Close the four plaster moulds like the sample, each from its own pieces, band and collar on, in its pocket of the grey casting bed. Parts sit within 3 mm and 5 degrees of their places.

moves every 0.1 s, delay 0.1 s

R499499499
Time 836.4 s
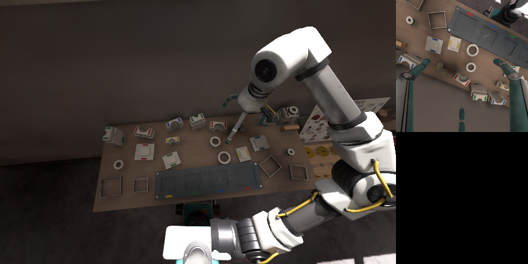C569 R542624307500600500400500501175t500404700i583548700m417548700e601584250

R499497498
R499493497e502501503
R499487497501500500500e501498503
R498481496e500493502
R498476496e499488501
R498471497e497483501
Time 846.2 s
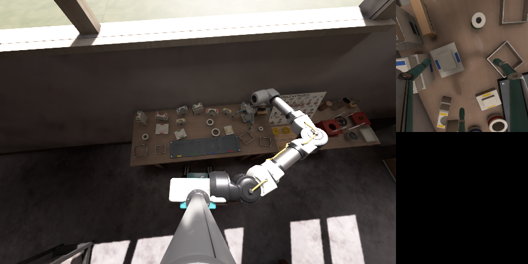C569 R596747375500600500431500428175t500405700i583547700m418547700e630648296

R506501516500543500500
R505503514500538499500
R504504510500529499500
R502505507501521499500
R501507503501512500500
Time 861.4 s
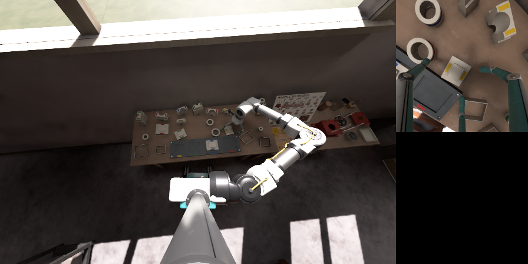C569 R571752356500600500597500524126t500403699i548528699m452528699e631650297

hold
hold
hold
Rt500504499i495496500m506496500
Rt500505500
Rt500507501
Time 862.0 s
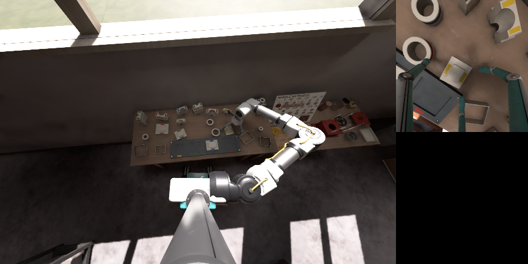C569 R570754356500600501597500524123t500405699i547527699m453527699e630650297

Rt500510501
Rt500509501
Rt500509500
Rt500509500
Rt500509499
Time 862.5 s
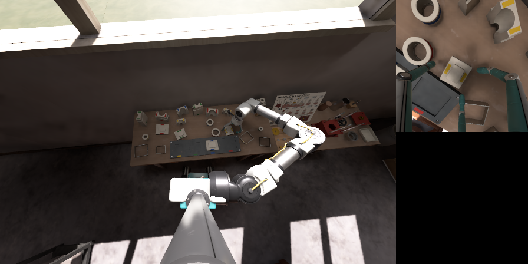C569 R570754356500600501597500524107t500419700i543524699m458524699e630650297

Rt500508499
hold
Rt500502500
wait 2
R499501498
R499504498499500500500
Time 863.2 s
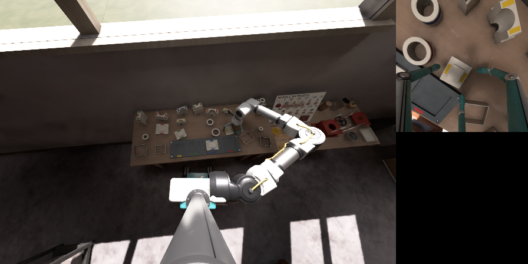C569 R570754356500600501597500524099t500431699i543524699m458524699e630650297

R499511498
R499516498
R499517498
R499513498
R499508499
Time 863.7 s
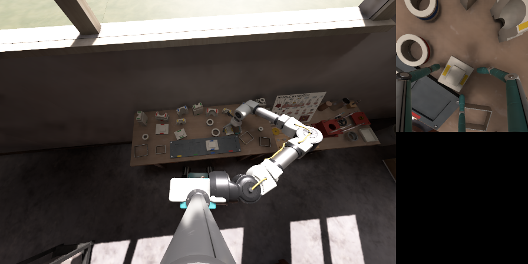C569 R570760355500600500597501524099t500431699i543524699m458524699e629652298

hold
hold
R499499499
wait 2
Rt500516500i485492500m515492500
hold
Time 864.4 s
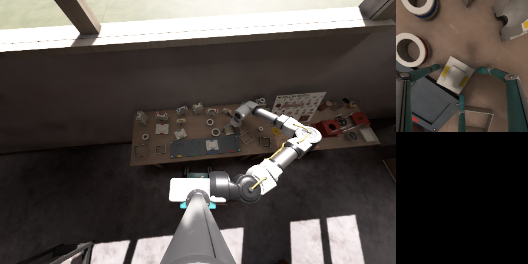C569 R570761355499600500597501524098t500432699i543524699m458524699e629653299

Ri485492500m514492500
Rt500508500i487491500m512491500
Rt500512500i487489499m511489500
Rt500517500i487487498m511487499
Rt500522499i487483496m512484497
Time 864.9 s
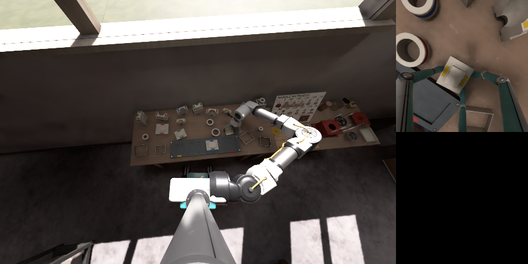C569 R570761355500600500597500524066t500441699i524517701m475517701e629653299

Rt500523499i488481495m513481495
Rt500524498i489479494m511480494
hold
hold
hold
R499491499
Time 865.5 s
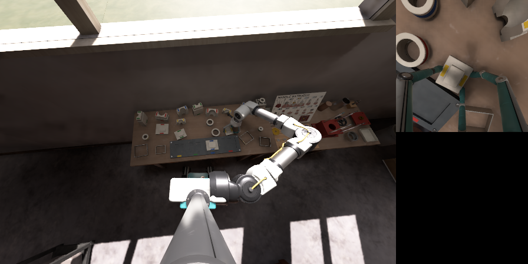C569 R570762355500600500597500524064t500439699i523514700m477514700e629653299

R498483499
R496473498500499500500
R491467496500497500500
R481467493500493500500
R469471489500489501500e496489506
